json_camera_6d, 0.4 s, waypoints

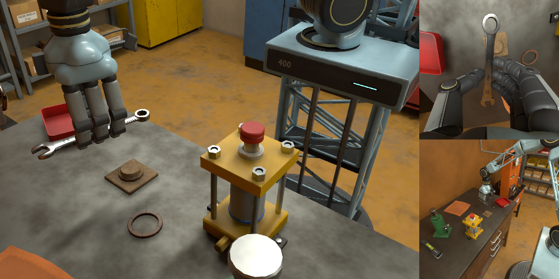R -203 -20 678, 3 83 56, 56 45 -69, 12, tips 0 -20 175, 30 15 178, 0 15 178, -30 15 178. Base. Camera 1398, 0 -81 -58
{"arm": {"position": [-0.203, -0.020, 0.678], "rotation": [0.826, -0.334, 0.454, 0.563, 0.451, -0.693], "gripper": 0.012, "thumb": [0.000, -0.020, 0.175], "index": [0.030, 0.015, 0.178], "middle": [0.000, 0.015, 0.178], "ring": [-0.030, 0.015, 0.178]}, "base": [0.000, 0.000, 0.000]}

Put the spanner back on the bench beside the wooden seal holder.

{"arm": {"position": [-0.238, 0.009, 0.736], "rotation": [0.649, -0.445, 0.617, 0.761, 0.356, -0.542], "gripper": 0.000, "thumb": [0.000, 0.004, 0.165], "index": [0.030, 0.003, 0.173], "middle": [0.000, 0.003, 0.173], "ring": [-0.030, 0.004, 0.173]}, "base": [0.000, 0.000, 0.000]}
